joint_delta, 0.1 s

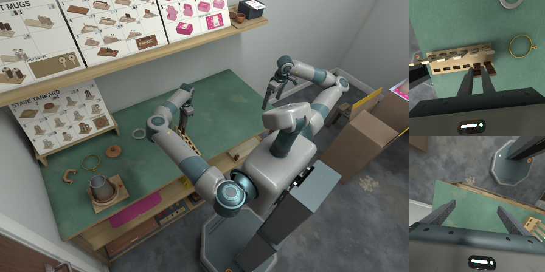R joints 51 89 -24 136 -71 109 -130, 336 -449 296, 0 0 -100, 0 100 0, 128. L joints 91 3 -99 72 90 -86 -32, 661 -44 127, 2 9 -100, 98 -19 0, 21. Torso joints 753. Base. Camera -87 575 1226, 42 -46 -78, -69 -72 6

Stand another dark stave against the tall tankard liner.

L506501503502503494501479 B500500500
